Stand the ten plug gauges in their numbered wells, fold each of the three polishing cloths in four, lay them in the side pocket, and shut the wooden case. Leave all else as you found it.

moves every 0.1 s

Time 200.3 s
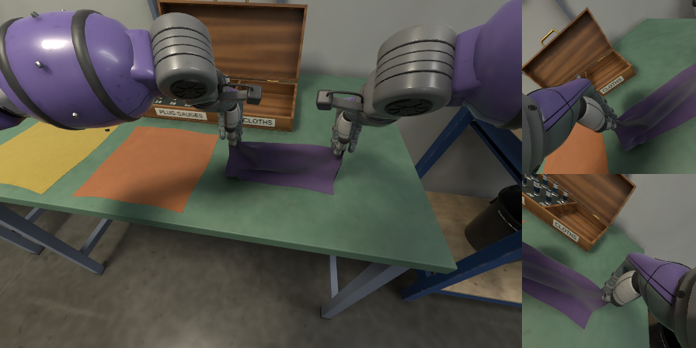C550 R536573331501600501514499599000t516539625i522550626m504548624r488547622e595503268 L482573338500600501486501401000t514465626i522452625m504451626r487453622e405530291 E509549

R502512513 L502513513
R502512513e498513507 L503512514
R502512514e500518507 L502512514
R503512514e500517506 L502512513
R502512513 L502512513
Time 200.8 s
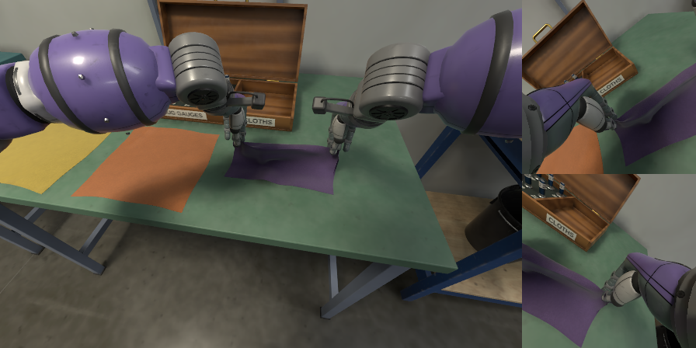C550 R537580338500600501514499599000t516539625i522550626m504548624r488547622e594510272 L483580345500600501486501401000t514465626i522452625m504451626r487453622e408533293 E509549

R502512513 L502512513
R503512513 L502512513
R502512514 L502512514
R502512513 L502512513
R502512513e497515506 L502512513
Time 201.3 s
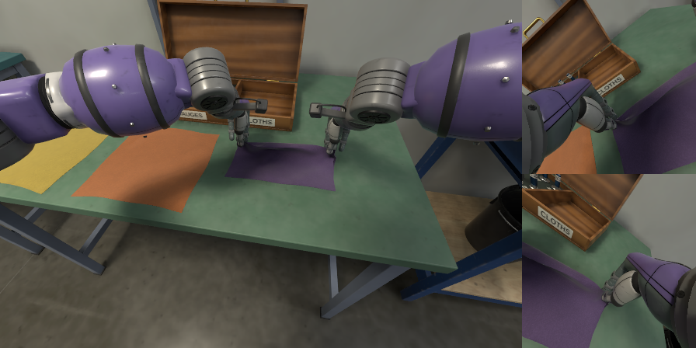C550 R538586344500600501514499599000t516539625i522550626m504548624r488547622e591514275 L484586352500600501486501401000t514465626i522452625m504451626r487453622e412537294 E509549

R502511512e500521504 L502511512e505503502
R502510511e500521503 L502509511e504500502
R502507509e500517502 L501507508e504502502
R501506506e500514501 L501506506
R501503503e501509500 L501503504
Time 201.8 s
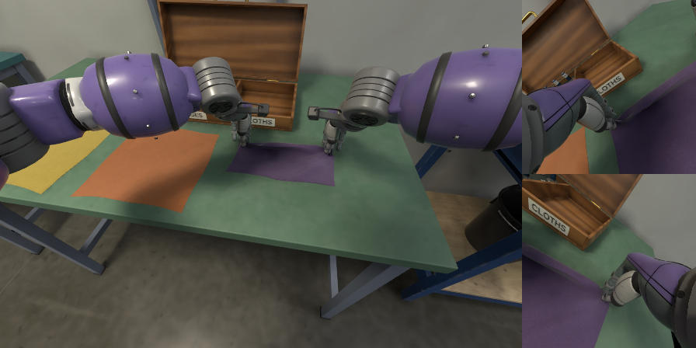C550 R539591350500600501513499599000t516539625i522550626m504548624r488547622e591524277 L485591357500600501486501401000t514465626i522452625m504451626r487453622e415538296 E509549

R501501502
L500501500
hold
R499501500
hold
